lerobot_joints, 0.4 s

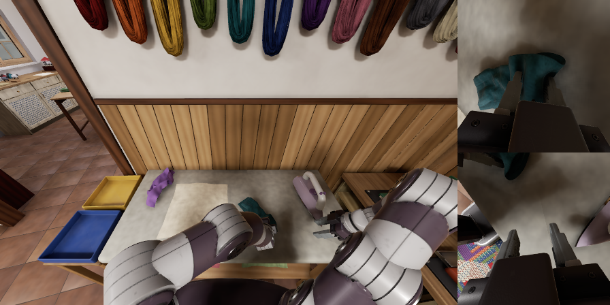R joints 53 34 7 113 -140 -47 32, 349 -384 962, 23 45 -86, 89 -46 -1, 50. L joints -58 20 62 72 -117 22 84, 397 -183 890, 57 -28 -77, -82 -15 -55, 37. Torso joints 737. Base. Camera 48 -3 1627, 77 0 -63, 0 -100 0
{"right_j1.pos": 52.9, "right_j2.pos": 34.3, "right_j3.pos": 7.3, "right_j4.pos": 113.1, "right_j5.pos": -140.5, "right_j6.pos": -46.6, "right_j7.pos": 31.7, "right_grip.pos": 53, "left_j1.pos": -57.5, "left_j2.pos": 20.5, "left_j3.pos": 62.5, "left_j4.pos": 71.9, "left_j5.pos": -117.4, "left_j6.pos": 22.3, "left_j7.pos": 83.7, "left_grip.pos": 39, "t1.pos": 737.3, "forward.pos": 0.0, "left.pos": 0.0, "turn_left.pos": 0.0}

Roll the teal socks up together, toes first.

{"right_j1.pos": 53.0, "right_j2.pos": 34.1, "right_j3.pos": 7.3, "right_j4.pos": 113.3, "right_j5.pos": -140.4, "right_j6.pos": -46.6, "right_j7.pos": 31.6, "right_grip.pos": 53, "left_j1.pos": -57.7, "left_j2.pos": 20.7, "left_j3.pos": 62.4, "left_j4.pos": 71.8, "left_j5.pos": -117.3, "left_j6.pos": 22.9, "left_j7.pos": 83.5, "left_grip.pos": 34, "t1.pos": 737.3, "forward.pos": 0.1, "left.pos": 0.1, "turn_left.pos": 0.0}
